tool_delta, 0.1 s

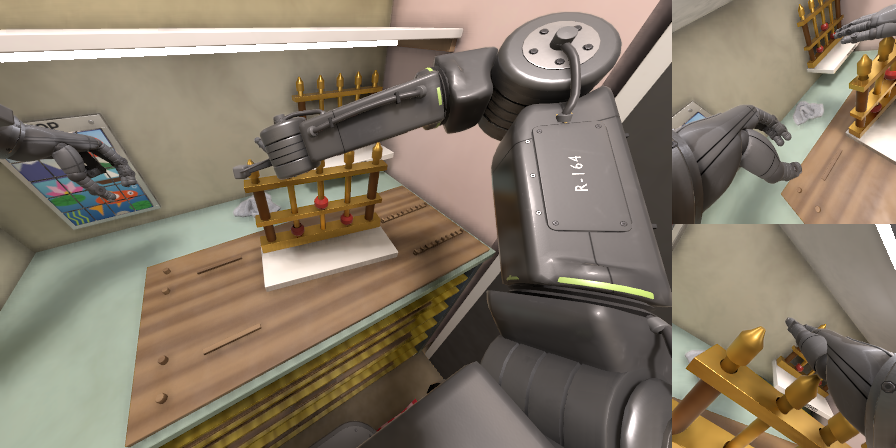R -126 242 461, -14 88 45, -27 -47 84, 25, tips 47 87 62, 22 121 82, 4 129 86, -15 122 82, -33 103 72. L -367 205 322, 26 97 1, 4 0 -100, 32, tips 13 -17 104, 19 -61 106, 5 -62 105, -8 -34 55, -18 -33 50. Base. Camera 490, 0 67 74, 100 0 0

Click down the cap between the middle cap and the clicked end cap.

R489491516500500500501t499500500i500500499m500500500r500500500l500501498 L500500500500500500499t500500500i500500500m500500500r500500500l500500500 B500500500
